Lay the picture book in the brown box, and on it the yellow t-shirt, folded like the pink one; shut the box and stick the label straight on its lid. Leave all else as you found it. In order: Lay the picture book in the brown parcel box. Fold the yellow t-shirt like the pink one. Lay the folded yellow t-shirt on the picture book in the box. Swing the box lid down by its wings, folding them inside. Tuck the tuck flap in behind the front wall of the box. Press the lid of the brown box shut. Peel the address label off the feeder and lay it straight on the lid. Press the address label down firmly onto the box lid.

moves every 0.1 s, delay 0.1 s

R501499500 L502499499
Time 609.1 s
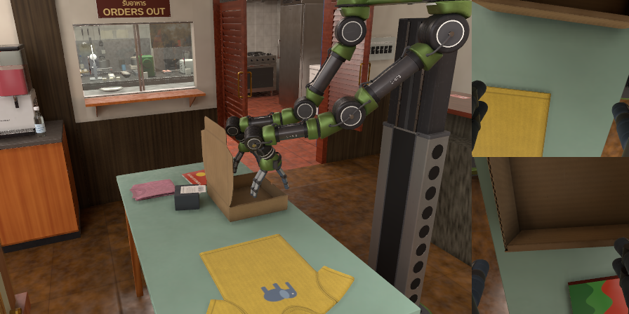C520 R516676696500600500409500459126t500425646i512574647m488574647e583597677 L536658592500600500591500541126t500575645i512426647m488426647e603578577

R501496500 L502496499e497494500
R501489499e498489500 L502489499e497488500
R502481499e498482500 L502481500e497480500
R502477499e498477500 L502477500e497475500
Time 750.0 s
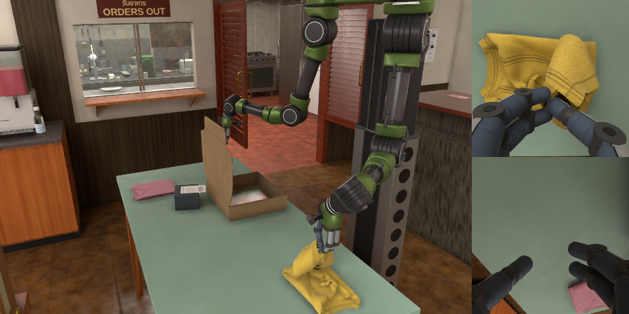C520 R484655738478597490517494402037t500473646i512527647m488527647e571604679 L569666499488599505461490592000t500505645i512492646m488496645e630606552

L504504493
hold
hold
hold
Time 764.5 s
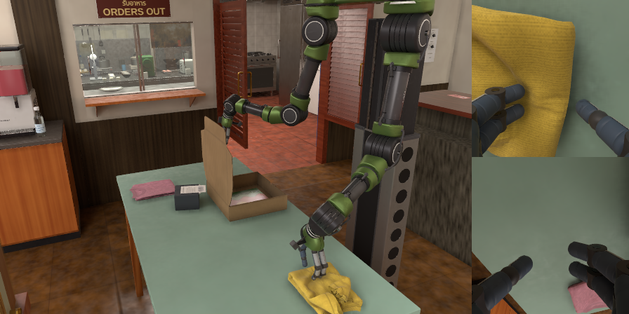C520 R484655738478597490517494402037t500473646i512527647m488527647e571603679 L563694514500600499460501592053t500535645i512465647m488465647e628606554

L500505501492499496500
L500505501491500496500
L501503501493500497500
Lm500500499
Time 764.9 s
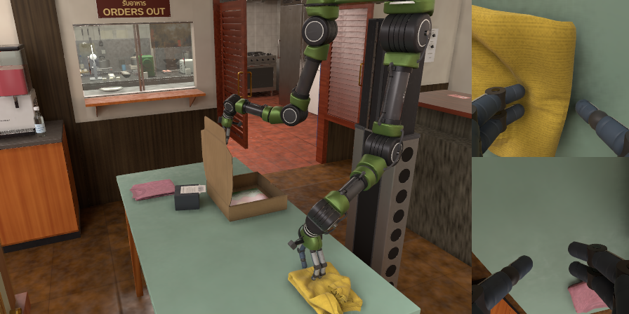C520 R484655739478597490517494402037t500473646i512527647m488527647e571603679 L563696514505599489460512591053t500535645i512465647m488465647e628606556

hold
hold
hold
Lt500499500i500502500m500501500
L501501500500500500500t500495500i500505500m500504500
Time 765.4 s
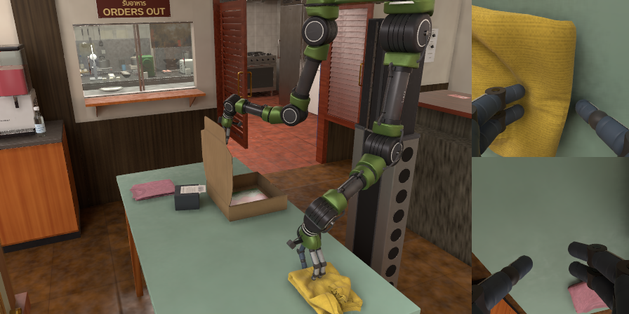C520 R484655738478597490517494402037t500473646i512527647m488527647e571603679 L563696514506599487460514591052t500535645i512466647m488466646e629606556

L501502500499500500500i500505500
L501501499498500499500t500495500i500505500m500504500
L502501499498500499500t500495500i500505500m500504500
L502501498498500499500t500495500i500505500m500504500
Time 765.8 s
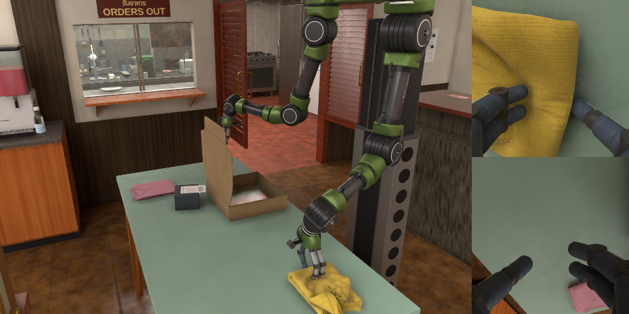C520 R484655738478597490517494402037t500473646i512527647m488527647e571603679 L563696514507599485460516590043t500529645i512470647m488469646e629606556

L503501497498500499500t500495500i500505500m500504500
L503500497498500499500t500496500i500505500m500504500
L503500497498500499500t500496500i500505500m500504500
L503501497498500499500t500496500i500505500m500504500
